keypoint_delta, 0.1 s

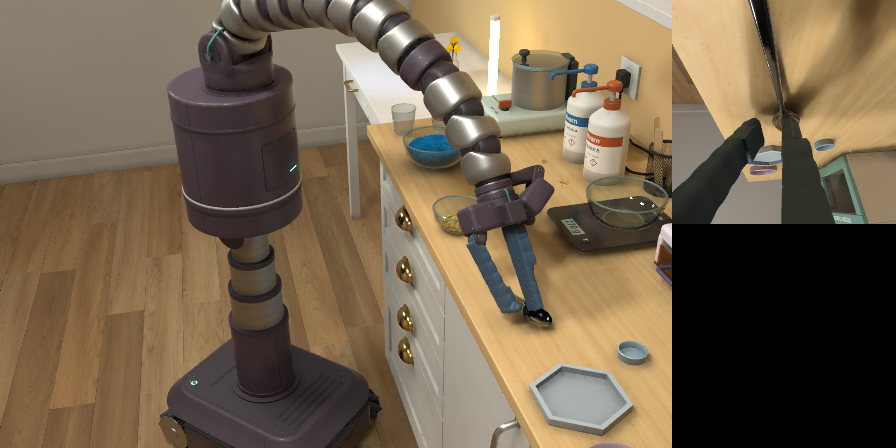R 283 803 1100, 25 80 -55, 90 1 43, 28. Camera 831, -3 50 87, 100 5 0

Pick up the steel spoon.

R500501499
